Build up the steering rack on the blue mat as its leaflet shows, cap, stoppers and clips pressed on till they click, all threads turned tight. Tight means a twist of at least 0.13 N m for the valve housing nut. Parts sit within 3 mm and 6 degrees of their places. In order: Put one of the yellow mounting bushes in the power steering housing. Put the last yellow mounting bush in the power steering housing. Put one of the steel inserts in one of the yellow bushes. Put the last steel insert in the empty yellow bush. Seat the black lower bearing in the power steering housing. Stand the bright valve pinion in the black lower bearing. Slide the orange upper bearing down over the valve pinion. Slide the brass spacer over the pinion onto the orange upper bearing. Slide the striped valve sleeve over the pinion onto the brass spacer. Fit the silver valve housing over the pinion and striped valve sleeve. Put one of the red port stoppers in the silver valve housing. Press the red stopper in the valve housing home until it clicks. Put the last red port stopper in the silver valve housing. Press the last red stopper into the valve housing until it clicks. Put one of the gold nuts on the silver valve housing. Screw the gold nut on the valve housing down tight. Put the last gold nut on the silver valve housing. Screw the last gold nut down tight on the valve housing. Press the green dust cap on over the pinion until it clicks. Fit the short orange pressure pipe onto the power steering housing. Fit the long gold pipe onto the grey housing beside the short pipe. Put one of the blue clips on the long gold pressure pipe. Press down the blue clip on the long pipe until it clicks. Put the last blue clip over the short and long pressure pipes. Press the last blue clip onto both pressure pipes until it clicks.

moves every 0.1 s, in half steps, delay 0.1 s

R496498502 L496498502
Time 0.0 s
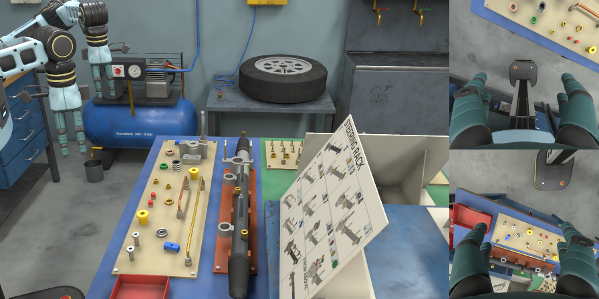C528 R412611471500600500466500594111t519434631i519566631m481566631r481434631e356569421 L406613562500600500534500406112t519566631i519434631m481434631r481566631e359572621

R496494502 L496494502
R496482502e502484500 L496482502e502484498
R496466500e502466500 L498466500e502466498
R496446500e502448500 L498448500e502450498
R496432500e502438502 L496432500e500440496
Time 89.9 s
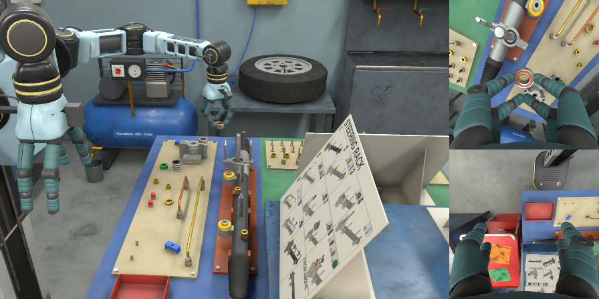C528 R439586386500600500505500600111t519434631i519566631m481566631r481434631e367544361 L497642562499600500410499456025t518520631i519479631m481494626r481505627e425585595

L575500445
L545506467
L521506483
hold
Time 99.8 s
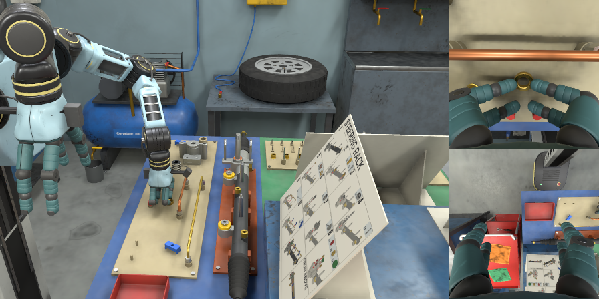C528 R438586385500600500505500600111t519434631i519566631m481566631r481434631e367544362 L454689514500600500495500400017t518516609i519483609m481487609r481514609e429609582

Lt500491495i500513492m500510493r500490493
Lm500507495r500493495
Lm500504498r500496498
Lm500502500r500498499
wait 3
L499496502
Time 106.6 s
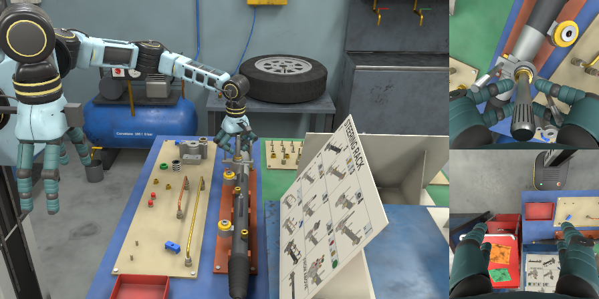C528 R438586386500600500505500600111t519434631i519566631m481566631r481434631e367544362 L509666553500600500410500457026t519521610i519479610m481483607r481517607e439595580

hold
Lt500501502i500499502m500497503r500503503
Lt500511512i500489512m500488513r500512513
Lt500525520i500473520m500471521r500528521
Lt500536519i500461519m500462520r500537520
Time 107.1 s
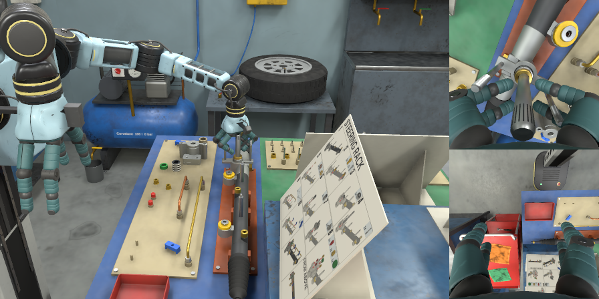C528 R438586386500600500505500600111t519434631i519566631m481566631r481434631e367544362 L509666553500600500410500457031t519524613i519477613m481478612r481523612e439595580

Lt500534509i500466511m500465511r500535511
Lt500521502i500480504m500480504r500520504
Li500489500m500489500r500512500
Lt500503500
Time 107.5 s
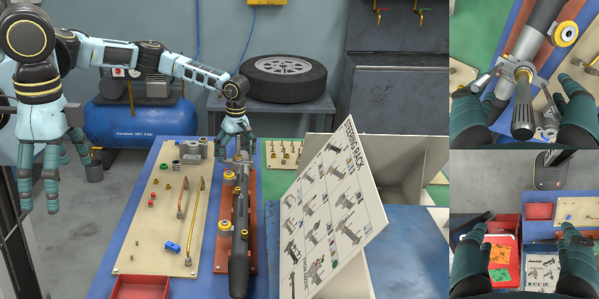C528 R438586386500600500505500600111t519434631i519566631m481566631r481434631e367544362 L509666553500600500410500457109t519563631i519439632m481439632r481561632e439595580

Lm500497499
L493488502t500488500i500511499m500511499r500489499
L482468503500498500500t500488500i500512500r500488500
L456456511498496499500t500489500m500511500e472474541
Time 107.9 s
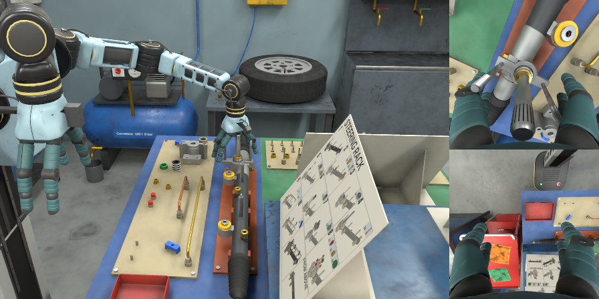C528 R438586386500600500505500600111t519434631i519566631m481566631r481434631e367544362 L509666553500600500410500457112t519566631i519434631m481435631r481566631e438595580

L420456523500492500500t500489499i500511499m500511499r500490499
L388472531499488502500t500489500i500511500m500512500r500489500
L368490537499486502500t500489500i500511500m500512500r500489500
L359508538499484502500t500488500i500512500m500512500r500488500
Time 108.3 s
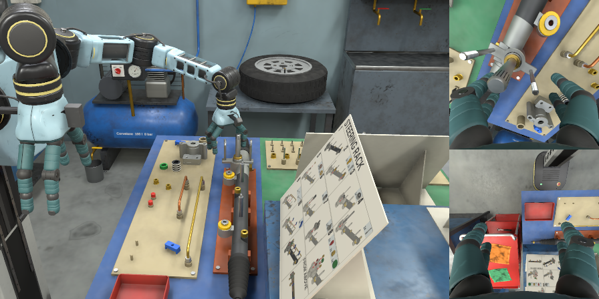C528 R439586385500600500505500600111t519434631i519566631m481566631r481434631e367544361 L500659555501600500411501454081t519548631i519450631m481451631r481550631e431591589

L356522538499484502500t500488500i500511500m500512500r500489500
L358532537500484503500t500488500i500511500m500512500r500489500
L359540535500484503500t500495500i500512500m500511500r500488500
L366544533500486503500t500495500i500505500m500505500r500495500
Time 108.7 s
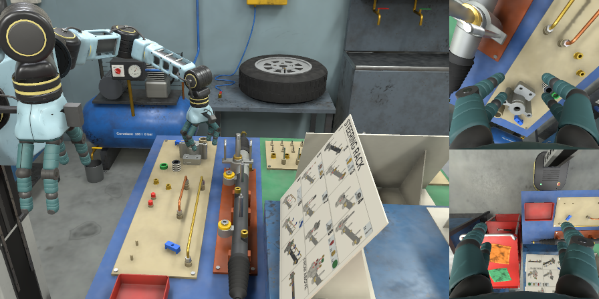C528 R438586386500600500505500600111t519434631i519566631m481566631r481434631e367544361 L481661561502600500415501448058t519535631i519462631m481463631r481539631e414587600

L381546530497486503500t500497500i500505500m500504500r500495500
L407548523t500497499i500504499m500504499r500496499
L443548513499494502500t500492498i500512497m500512497r500488497
L471542505t500496499i500505499m500505499r500495499
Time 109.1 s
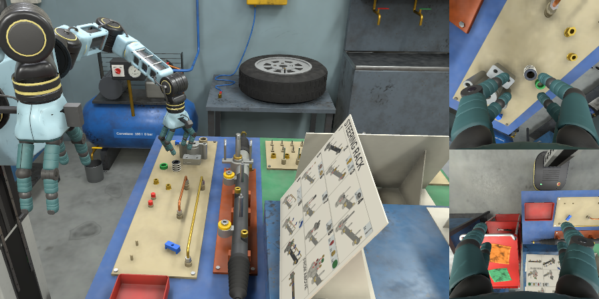C528 R438586386500600500505500600111t519434631i519566631m481566631r481434631e367544361 L460669566501600500419501441043t519529631i519470631m481471631r481530631e401583605

Lt500501501i500499501m500498501r500501501
Li500496501r500504501
Lt500503501
Lm500498500
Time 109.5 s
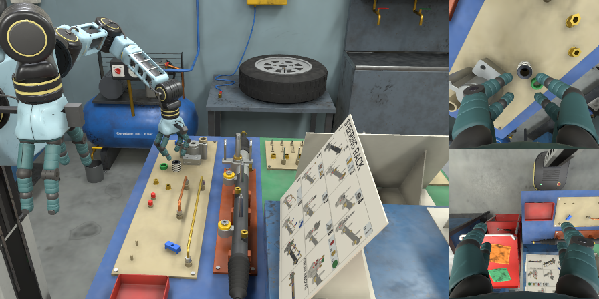C528 R439586386500600500505500600111t519434631i519566631m481566631r481434631e367544361 L456674567500600500420500440037t519527631i519474631m481474631r481527631e400583605

hold
hold
L497514500
L497530500502498501500
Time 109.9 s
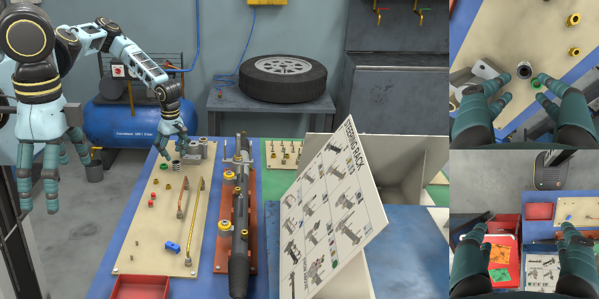C528 R438586386500600500505500600111t519434631i519566631m481566631r481434631e367544361 L456674567500600500420500440040t519528631i519472631m481472631r481528631e400583605

L497538500
L497536500
L497524500500500500500
hold
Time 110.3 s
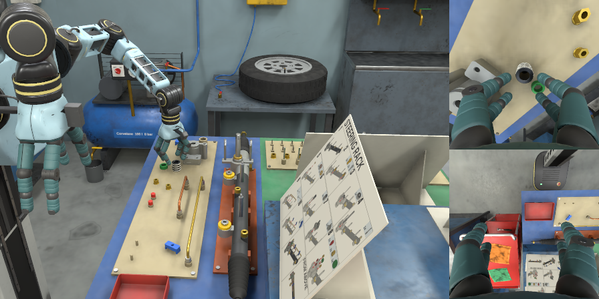C528 R439586386500600500505500600111t519434631i519566631m481566631r481434631e367544361 L456679567500600500421500439040t519528631i519472631m481472631r481528631e402585605

hold
hold
hold
Lt500494500i500505500m500506500r500494500
L497500500t500498500i500502500m500502500r500498500
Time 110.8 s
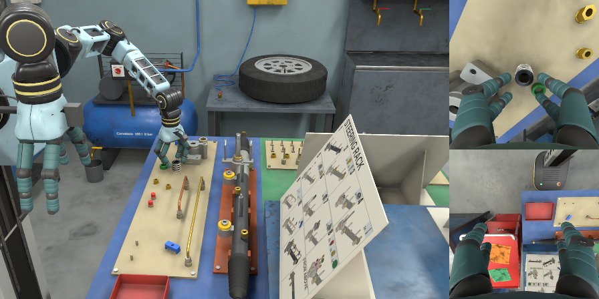C528 R438586386500600500505500600111t519434631i519566631m481566631r481434631e367544361 L456681567500600500420500439040t519528631i519472631m481472631r481528631e402586604

Lt500493498i500511498m500511498r500489498
Lt500495500i500504500m500505500r500496500
Li500504500r500496500
Lt500502501i500498501m500503501r500497501
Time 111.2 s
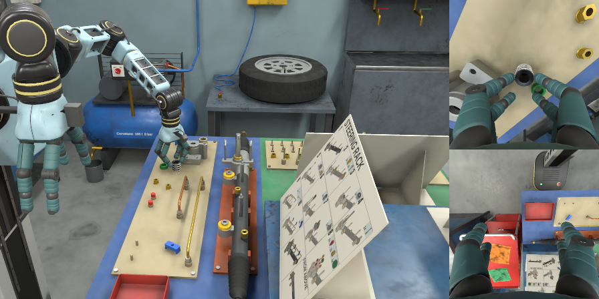C528 R438586386500600500505500600111t519434631i519566631m481566631r481434631e367544361 L456681567500600500420500439029t519523630i519478630m481478630r481522630e402586604

L500500500m500504501
Lt500496499i500504499m500503499r500498499
Lt500488497i500514496m500512496r500489496
Lt500482494i500524491m500520491r500480491
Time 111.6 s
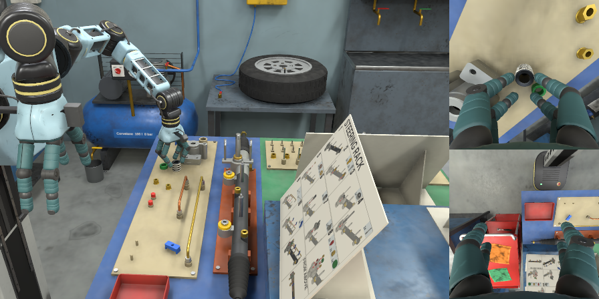C528 R438586386500600500505500600111t519434631i519566631m481566631r481434631e367544361 L456681567500600500420500439028t519522631i519478631m481483631r481518630e402586604

L497498500t500482493i500526489m500521490r500479490
L497492500t500482493i500528488m500516492r500484492
L501474498m500511494r500489495
L511450496
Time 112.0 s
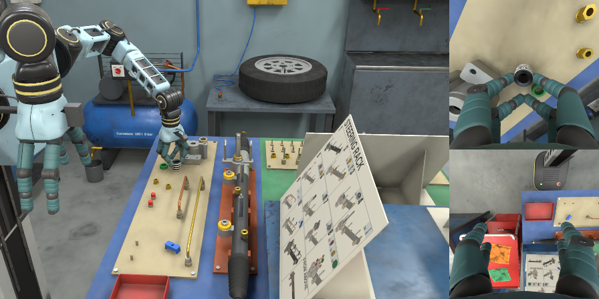C528 R438586386500600500505500600111t519434631i519566631m481566631r481434631e367544361 L456680567500600500420500439024t519519630i519479631m481495626r481506626e402586604

L529424493500504500500r500489495
L550402486500506500500
L569394481500508500500
L583394477500510500500
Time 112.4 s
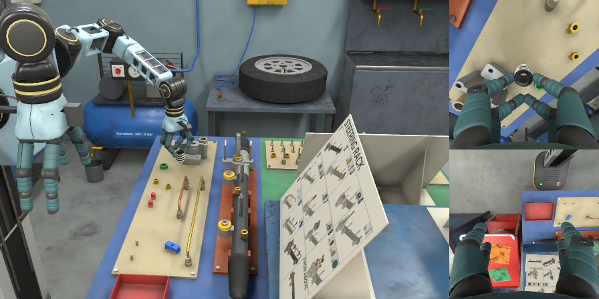C528 R438586386500600500505500600111t519434631i519566631m481566631r481434631e367544361 L460671566500600500420500440024t519519630i519479631m481495626r481506626e402584605

L592398474500512500500
L598402474500512500500e574500475
L602408472500512500500e583500467
L607412473501512498500
